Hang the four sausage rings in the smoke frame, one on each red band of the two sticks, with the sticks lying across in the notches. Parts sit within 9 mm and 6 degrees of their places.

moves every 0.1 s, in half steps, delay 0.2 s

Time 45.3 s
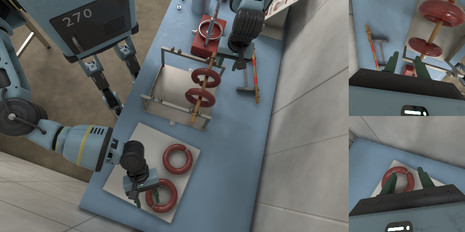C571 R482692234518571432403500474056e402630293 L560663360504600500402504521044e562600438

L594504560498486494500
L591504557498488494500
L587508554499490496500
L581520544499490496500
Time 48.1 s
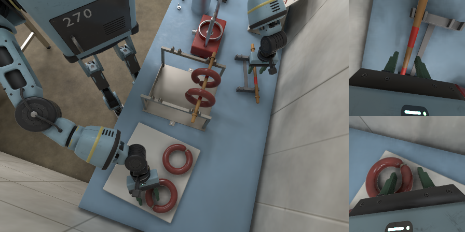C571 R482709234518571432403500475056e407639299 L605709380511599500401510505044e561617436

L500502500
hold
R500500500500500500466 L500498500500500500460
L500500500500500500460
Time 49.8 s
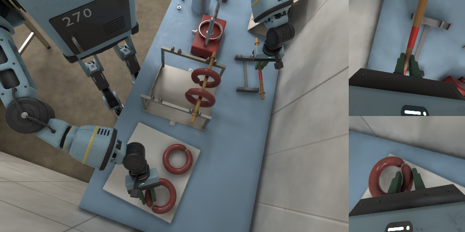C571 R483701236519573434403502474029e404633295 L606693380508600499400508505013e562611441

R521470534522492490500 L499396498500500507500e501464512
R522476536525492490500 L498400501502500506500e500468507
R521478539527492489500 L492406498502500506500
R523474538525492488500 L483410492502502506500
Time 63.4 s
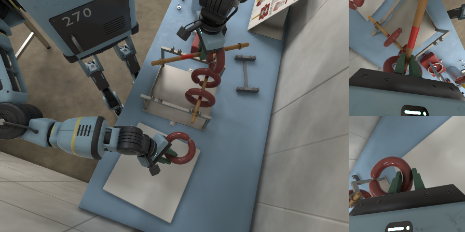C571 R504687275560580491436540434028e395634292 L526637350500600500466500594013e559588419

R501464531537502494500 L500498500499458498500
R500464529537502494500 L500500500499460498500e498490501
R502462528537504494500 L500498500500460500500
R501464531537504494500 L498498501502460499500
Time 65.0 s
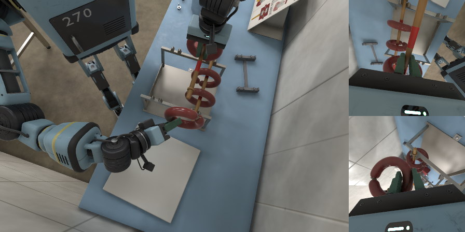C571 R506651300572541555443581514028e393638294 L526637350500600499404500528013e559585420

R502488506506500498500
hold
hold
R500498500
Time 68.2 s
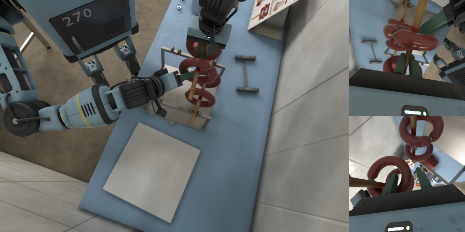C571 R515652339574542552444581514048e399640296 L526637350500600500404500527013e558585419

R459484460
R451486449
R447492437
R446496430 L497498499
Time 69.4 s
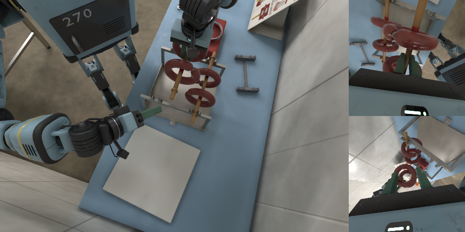C571 R488648305574542552444581514048e372637290 L510645353496600502405495531013e558588413

L455570516e496528473
L466570514e500532478
L477562508e500532483
L488548503e500524490
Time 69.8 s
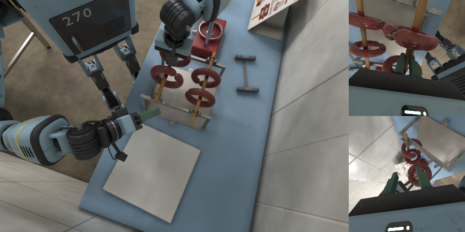C571 R488648305574542552444581515048e372638290 L500661356495600503405494532013e557594407

L494534502e498516494
L498522501e501512497
L500508500e500504500
L500502500501500502500e501502502
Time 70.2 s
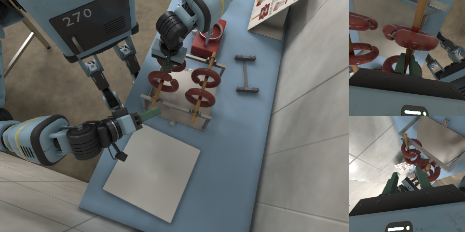C571 R488648305574542552444581514048e372637290 L498669356495600502405495532013e556598405

L500496500e501496502
hold
hold
hold
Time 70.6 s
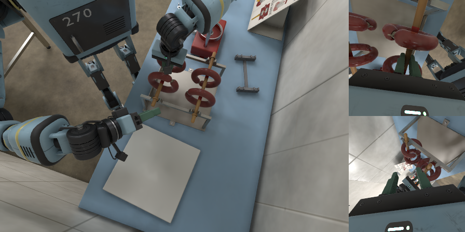C571 R488648305574542552444581515048e372638290 L498670356494600503405494532013e557598405

hold
L500502500
L500508500497502499500
L499514498
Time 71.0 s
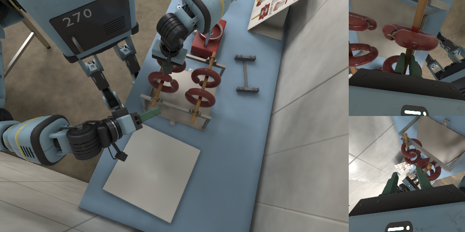C571 R488648305574542552444581514048e372637290 L498670356494600503405494532013e557598405

L500520500
L500524500
L500524500
L501520497
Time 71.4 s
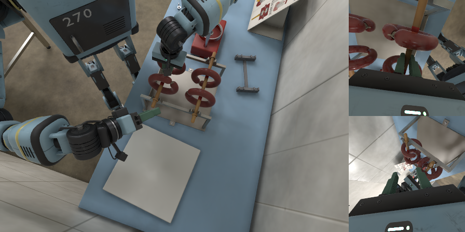C571 R488648305574542552444581514048e372637290 L498674356495600502406494532013e557601405

L500516500
L500510500
L502508499499500498531
hold
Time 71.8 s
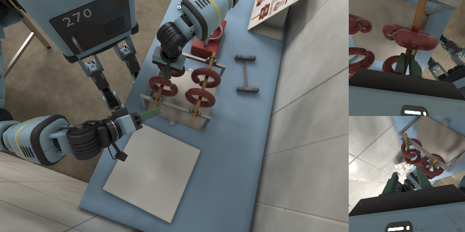C571 R488648305574542552444581514048e372637290 L498678356495600502406494532013e556603404

hold
hold
hold
hold
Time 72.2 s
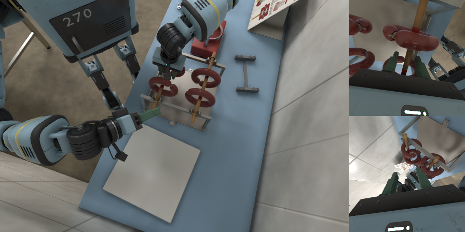C571 R488648305574542552444581514048e372637290 L498679356495600502406495532044e556604404

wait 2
L500490500
L500478500
L500462500
L500448500
L506434498e502460513
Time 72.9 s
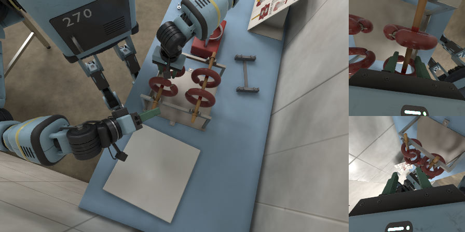C571 R488648305574542552444581514048e372637290 L498676356495600501406495532044e557601405

L512426497e502456518
L523424492e503460522
L534428489501500502500e505468525
L543428485e505470528
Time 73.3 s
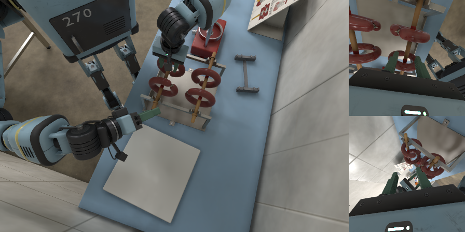C571 R488648305574542552444581514048e372637290 L500661356495600501406495533044e557593408

L546432483e502474525
L545438484e500474522
L537450487
L528464491
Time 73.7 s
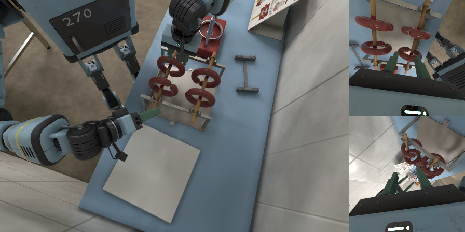C571 R488648305574542552444582514048e372637290 L509646352494600501406494532044e558587414

L519474492
L509488496
hold
hold
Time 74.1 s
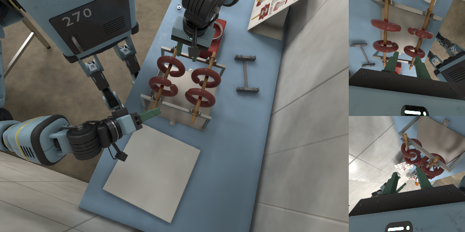C571 R488648305574542552444581514048e372637290 L515639351494600502406494532044e558585415

hold
hold
hold
hold
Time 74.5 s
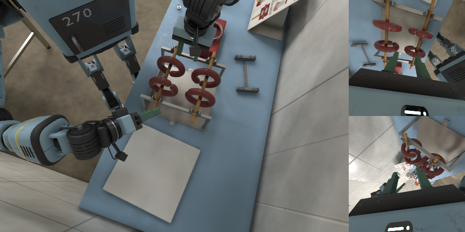C571 R488648305574542552444581514048e372637290 L515639351495600502406494532044e558585415

hold
hold
hold
hold
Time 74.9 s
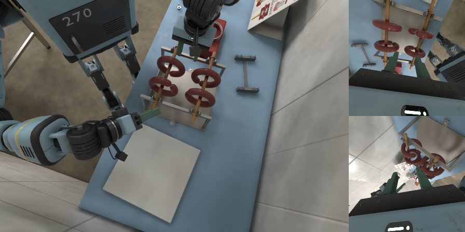C571 R488648305574542552444581514048e372637290 L515639351495600502406494532044e558585415

done
